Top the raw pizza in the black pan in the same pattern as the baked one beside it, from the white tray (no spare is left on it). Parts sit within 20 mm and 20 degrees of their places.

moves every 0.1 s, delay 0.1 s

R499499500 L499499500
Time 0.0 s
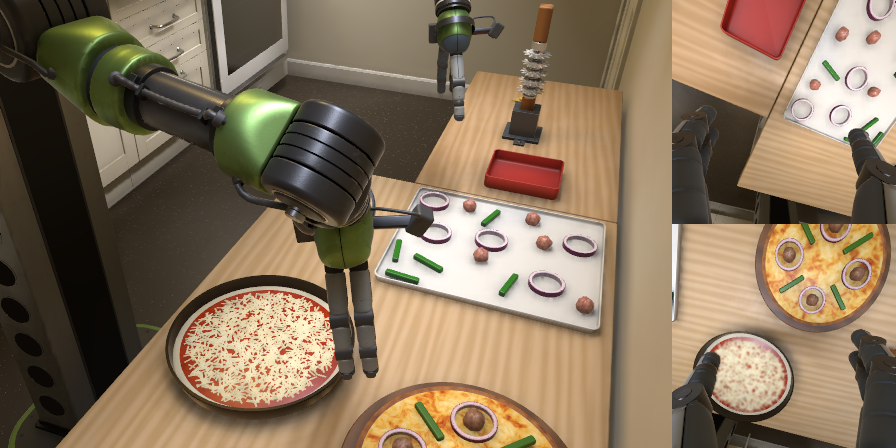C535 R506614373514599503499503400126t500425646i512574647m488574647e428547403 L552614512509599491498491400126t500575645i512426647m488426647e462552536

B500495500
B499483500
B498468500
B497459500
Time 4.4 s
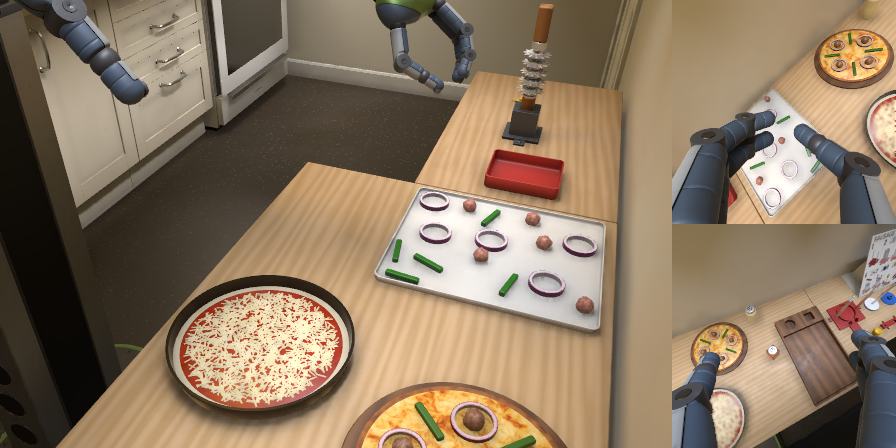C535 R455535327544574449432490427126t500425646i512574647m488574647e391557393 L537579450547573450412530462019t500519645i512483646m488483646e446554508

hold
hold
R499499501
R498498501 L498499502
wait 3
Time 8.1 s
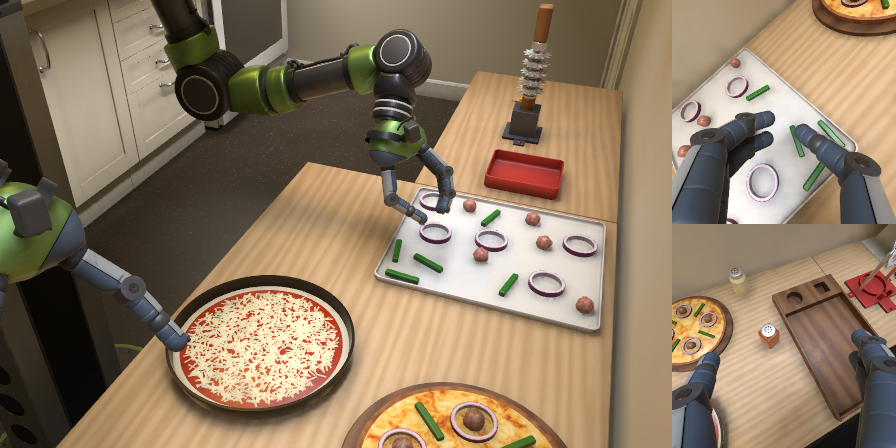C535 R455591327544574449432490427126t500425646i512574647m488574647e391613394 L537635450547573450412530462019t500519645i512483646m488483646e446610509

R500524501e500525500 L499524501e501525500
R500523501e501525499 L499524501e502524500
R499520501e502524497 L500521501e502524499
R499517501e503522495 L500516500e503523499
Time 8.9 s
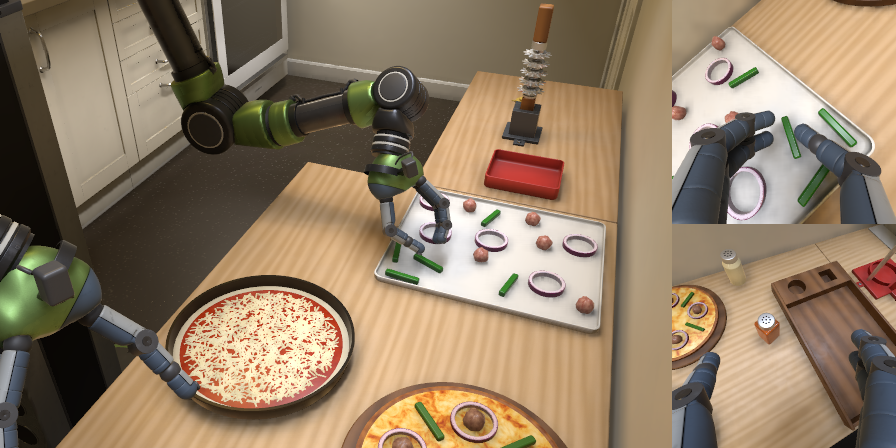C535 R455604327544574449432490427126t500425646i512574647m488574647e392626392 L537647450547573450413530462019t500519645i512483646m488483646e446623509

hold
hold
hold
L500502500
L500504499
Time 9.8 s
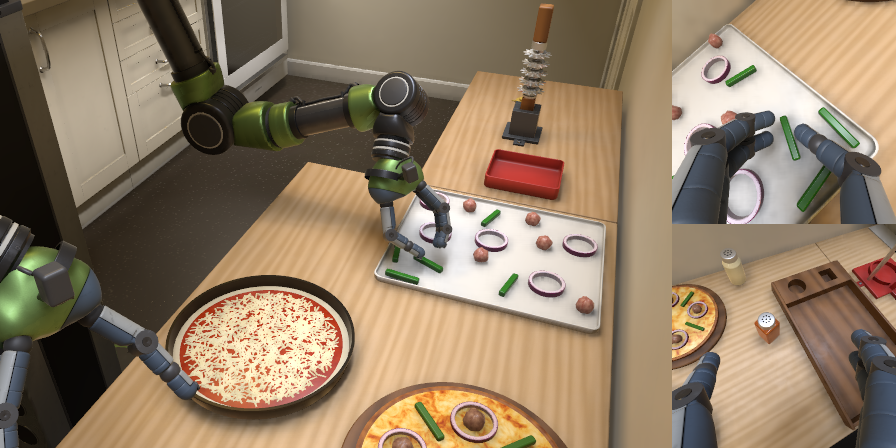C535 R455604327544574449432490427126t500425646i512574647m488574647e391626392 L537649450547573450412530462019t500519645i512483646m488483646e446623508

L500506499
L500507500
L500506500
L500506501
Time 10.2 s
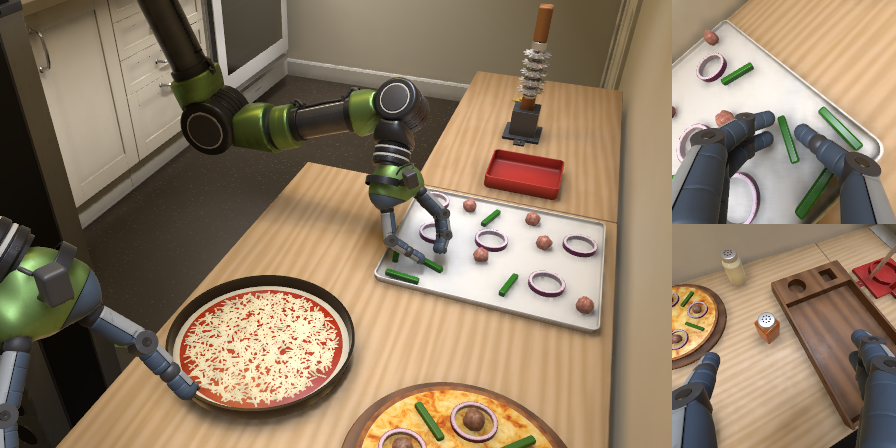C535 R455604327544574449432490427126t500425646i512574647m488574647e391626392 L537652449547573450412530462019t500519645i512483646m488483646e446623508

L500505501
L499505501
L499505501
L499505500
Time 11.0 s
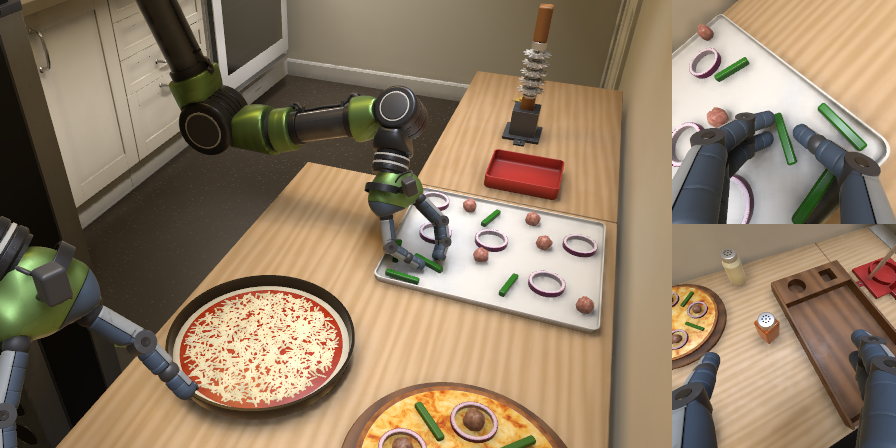C535 R455604327544574449432490427126t500425646i512574647m488574647e391626393 L537654449547573450412530462018t500518645i512483646m488483646e446623509

hold
Lt500501501
Lt500501501
L499501500t500495500i500505500m500505500
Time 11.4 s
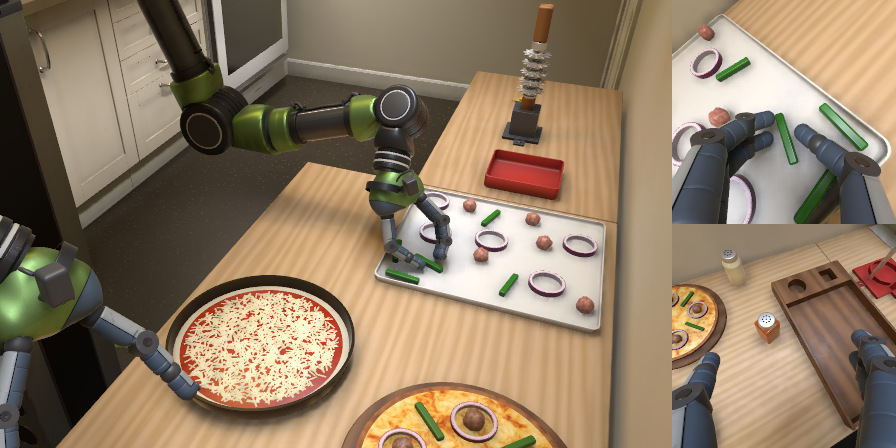C535 R455604327544574449432490427126t500425646i512574647m488574647e391626392 L537654449547573450412530462019t500519646i512483646m488483646e446623509

L499503500t500494500
L499504500t500494500i500505500m500505500
Lt500495500i500505500m500505500
L500502501t500495500i500505500m500505500
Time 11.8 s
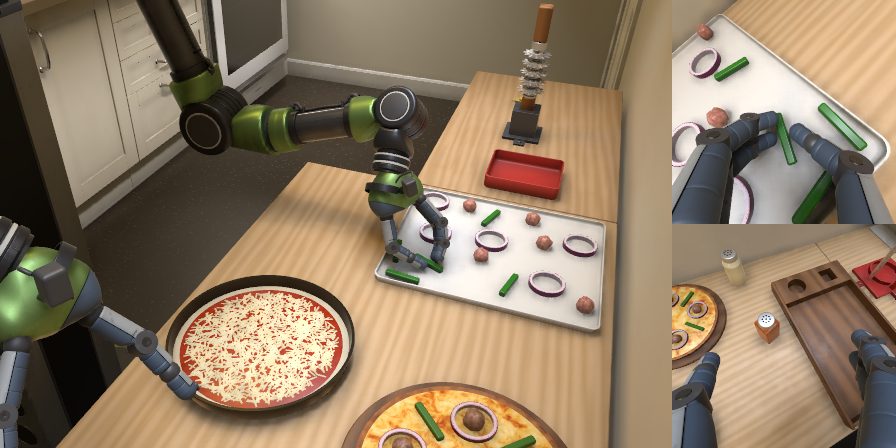C535 R455604327544574449432490427126t500425646i512574647m488574647e391626392 L537655449547573450412530462008t500512645i512487647m488487647e445623509

Lt500495500i500505500m500505500
Lt500501500i500505500m500500499
Lt500499500i500503500m500501500
Lt500496498i500502499m500504499
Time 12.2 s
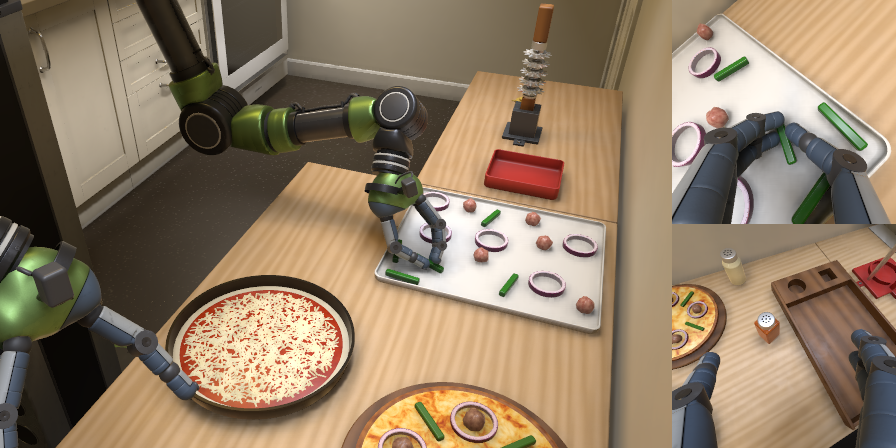C535 R455604327544574449432490427126t500425646i512574647m488574647e391626393 L537655449547573450413530462002t500510646i512493647m488489647e445623508

Lt500495498
L500498501
L500491501t500496499
L495482499500501500500t500497499
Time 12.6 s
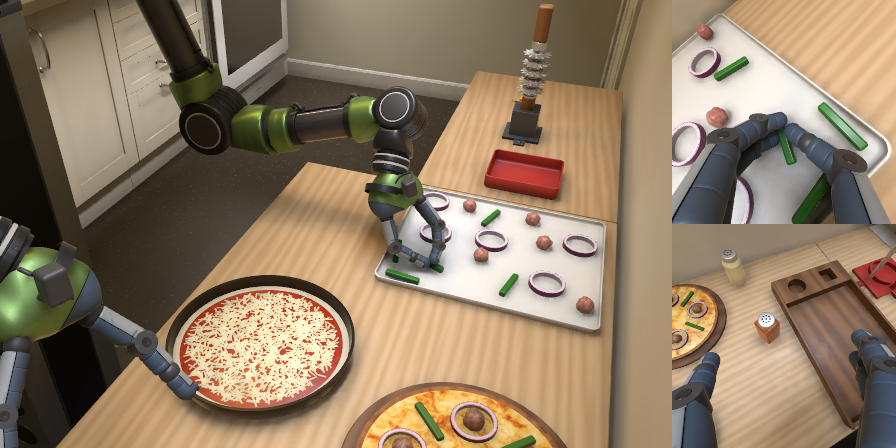C535 R455604327544574449432490427126t500425646i512574647m488574647e391626392 L537655449547573450412530462000t500509645i512494646m488488647e446623508

L486474495499502500500t500498500m500506498
L472474489500505500500
L459478484500507500500
L450483480500509500500
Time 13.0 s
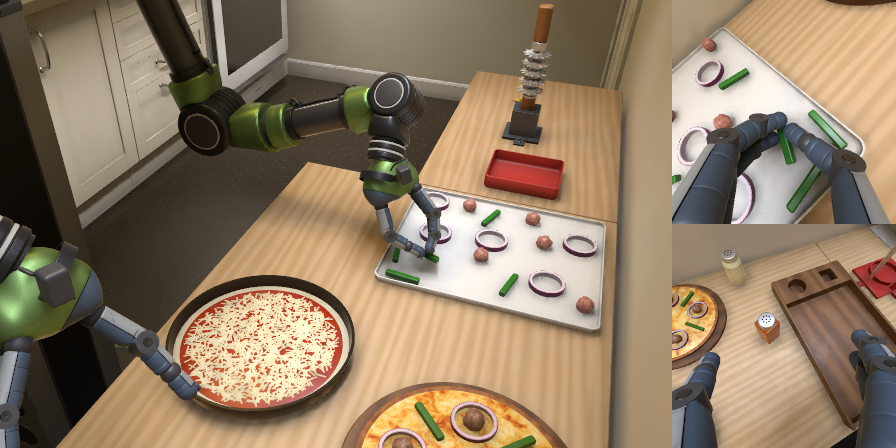C535 R455604327544574449432490427126t500425646i512574647m488574647e391626392 L532646446545573449411530465000t500509646i512494646m488489647e442624508

L444488478499509500500
L442492477499509500500
L441495476500509500500
L441497476500509501500
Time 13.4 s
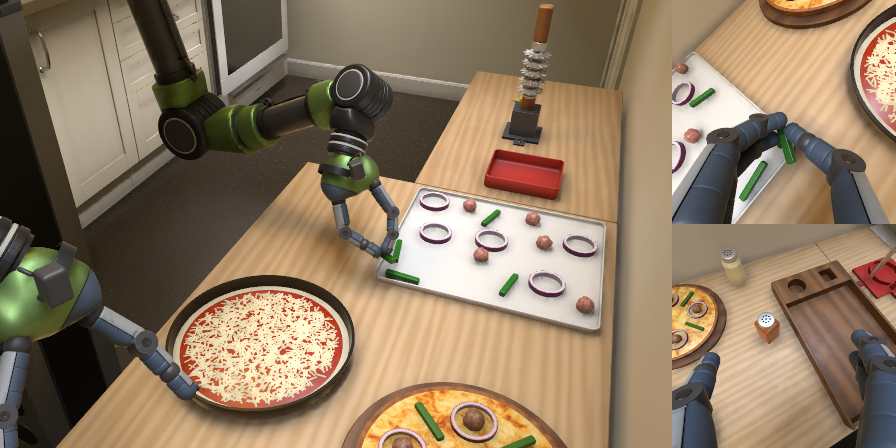C535 R455604327544574449432490427126t500425646i512574647m488574647e391626392 L512642438539573444408530475000t500509646i512494646m488489647e432627509

L441499476500509501500
L441501476499508501500
L441503476499507500500
L442505477499507500500
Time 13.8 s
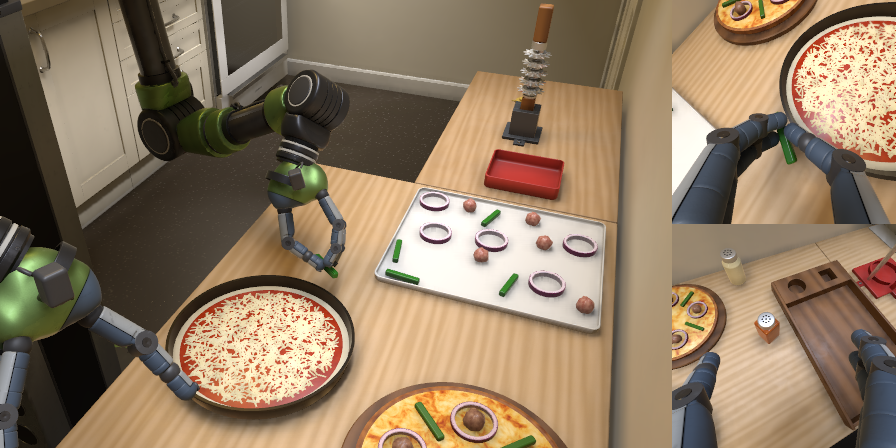C535 R455604327544574449432490427126t500425646i512574647m488574647e391626392 L491642429533573441406530484000t500509646i512494646m488489647e422628512

L445506479500506500500
L453507482500505500500
L464507486
L476505491499502501500
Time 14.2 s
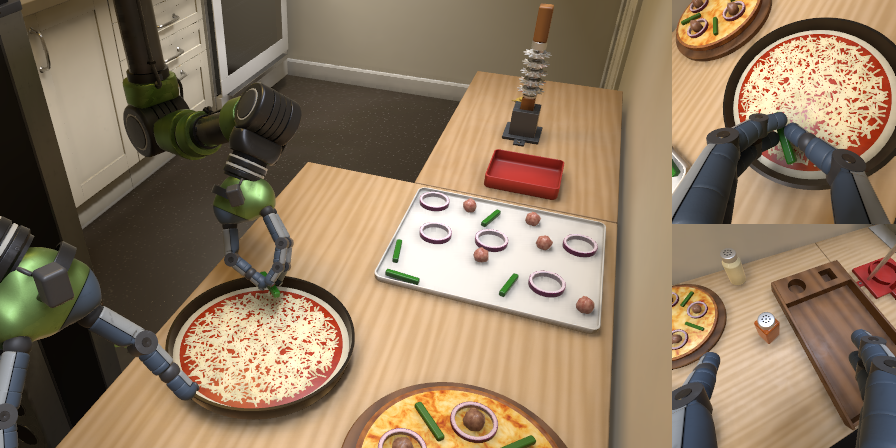C535 R455604327544574449432490427126t500425646i512574647m488574647e391626392 L472645421530573439405530490000t500509646i512494646m488489647e416629516

L487502496
hold
hold
hold
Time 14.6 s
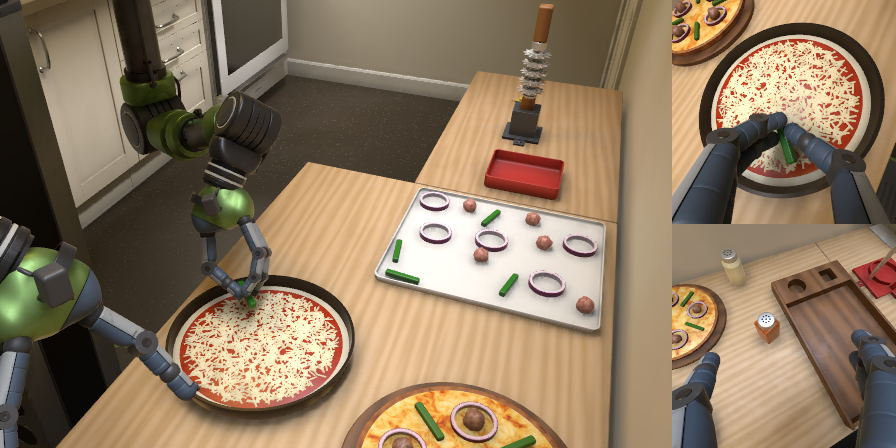C535 R455604327544574449432490427126t500425646i512574647m488574647e391626392 L468646419528573438405530491000t500509646i512494646m488489647e415629517

L500506501
L500513501
L500516501
L500514501
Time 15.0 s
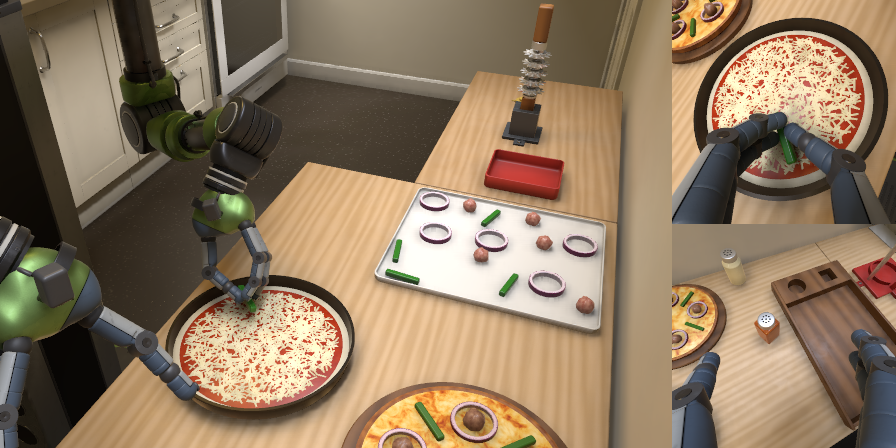C535 R455604327544574449432490427126t500425646i512574647m488574647e391626392 L468649419528573438405529491000t500509646i512494646m488489647e415629518

L500511501
L500507501t500498499m500504498
Lt500499500m500501500
L499500501t500501500i500499500m500499500
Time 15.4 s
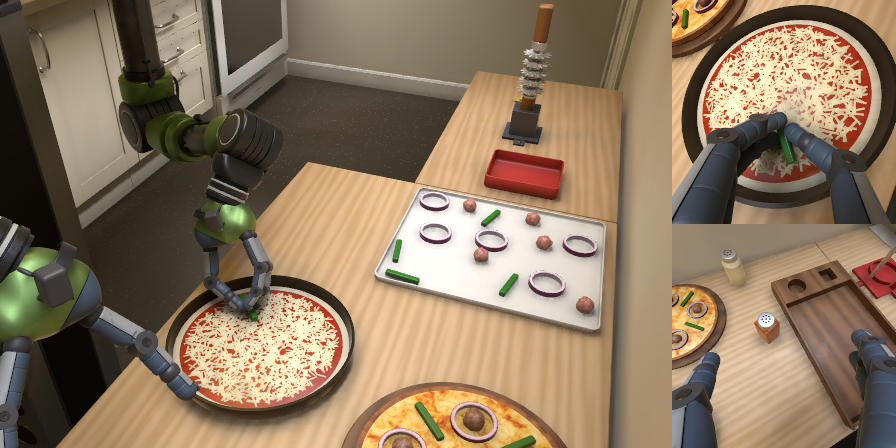C535 R455604327544574449432490427126t500425646i512574647m488574647e391626392 L468653419528573438405529491000t500509646i512494646m488488647e414629519

L499498501t500502500i500497500m500498500
L499496501t500504500i500496500m500497500
L500490501t500505500i500495500m500496500
L501484501i500495501
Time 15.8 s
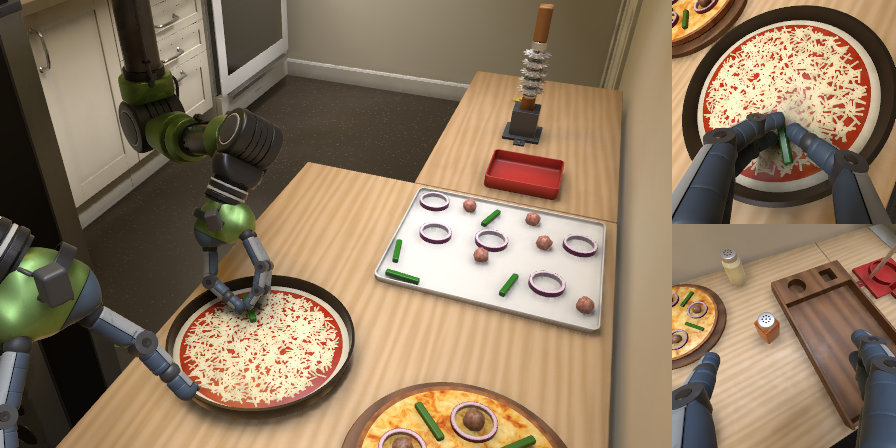C535 R455604327544574449432490427126t500425646i512574647m488574647e391626392 L468651420528573438405529491007t500513646i512491646m488485648e414629519

L505480504500496500500t500510500i500488501m500491499
L510480508500491501500t500517500i500481501m500484499
L516483512499485502500t500524499i500475500m500477499
L522486516499482503500i500480500m500483500
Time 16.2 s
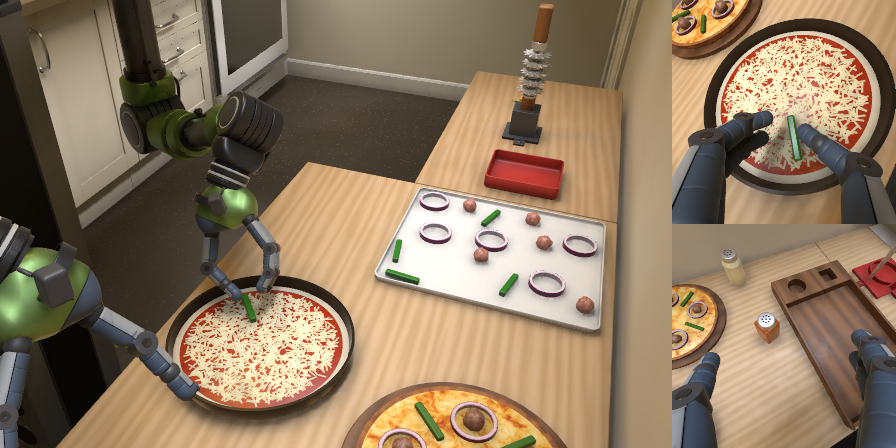C535 R455604327544574449432490427126t500425646i512574647m488574647e391626392 L471645422533573441406528483040t500530646i512473647m488470647e415629518

L526490519499480503500
L529493520499479503500t500504500
L530496520498479503500
L531497521498479503500
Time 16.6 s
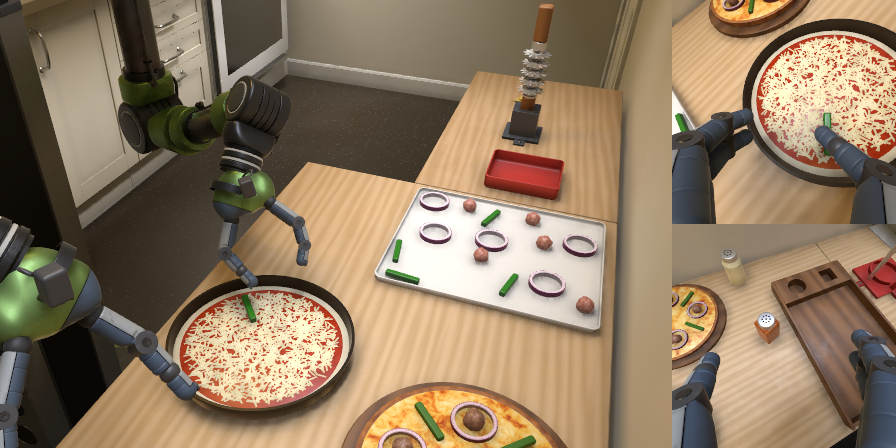C535 R455604327544574449432490427126t500425646i512574647m488574647e391626392 L481642428544574449412524459062t500540645i512461647m488461647e414629518

L532498522498478503500
L533500523498478503500
L534501523497478502500
L534502523497479502500
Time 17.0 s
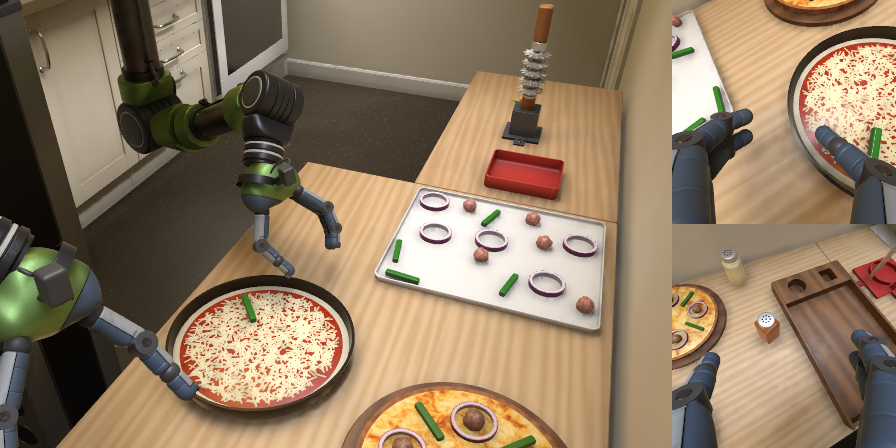C535 R455604327544574449432490427126t500425646i512574647m488574647e391626392 L495642437554575461427519434062t500540645i512461647m488461647e414629519

L536503524497479502500
L538504525497479502500
L540505527497479501500
L542506528497479501500
